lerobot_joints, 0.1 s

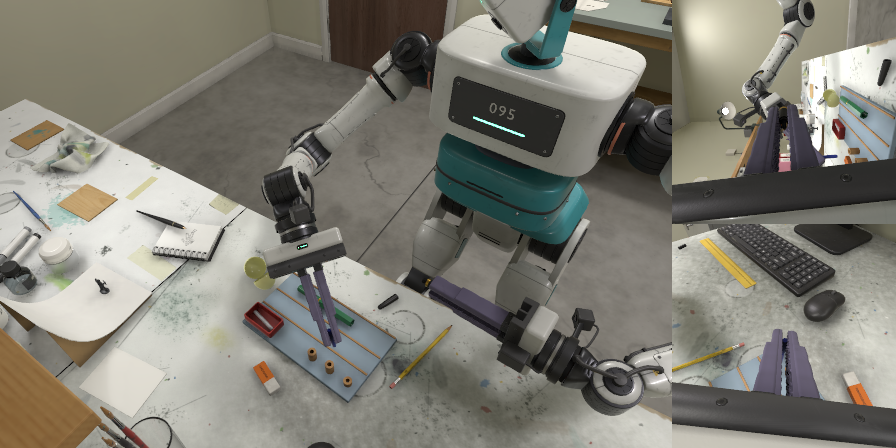R joints 47 27 -34 96 -111 68 -11, 592 -33 116, 41 71 -57, 81 -57 -13, 6. L joints 71 61 -86 99 -3 52 172, 450 73 181, 0 -100 -1, -12 1 -99, 11. Torso joints 239. Base. Camera 874 245 790, -51 -46 -72, -64 77 -4
{"right_j1.pos": 47.4, "right_j2.pos": 26.6, "right_j3.pos": -33.9, "right_j4.pos": 95.8, "right_j5.pos": -111.5, "right_j6.pos": 68.1, "right_j7.pos": -10.5, "right_grip.pos": 4, "left_j1.pos": 70.6, "left_j2.pos": 60.6, "left_j3.pos": -86.4, "left_j4.pos": 98.9, "left_j5.pos": -2.6, "left_j6.pos": 51.6, "left_j7.pos": 172.1, "left_grip.pos": 8, "t1.pos": 239.3, "forward.pos": 0.0, "left.pos": 0.0, "turn_left.pos": 0.0}

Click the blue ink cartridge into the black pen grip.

{"right_j1.pos": 44.3, "right_j2.pos": 26.5, "right_j3.pos": -30.5, "right_j4.pos": 104.0, "right_j5.pos": -116.8, "right_j6.pos": 72.3, "right_j7.pos": 17.0, "right_grip.pos": 0, "left_j1.pos": 70.6, "left_j2.pos": 60.6, "left_j3.pos": -86.5, "left_j4.pos": 98.9, "left_j5.pos": -2.6, "left_j6.pos": 51.5, "left_j7.pos": 172.1, "left_grip.pos": 0, "t1.pos": 239.3, "forward.pos": -0.1, "left.pos": 0.0, "turn_left.pos": 0.0}
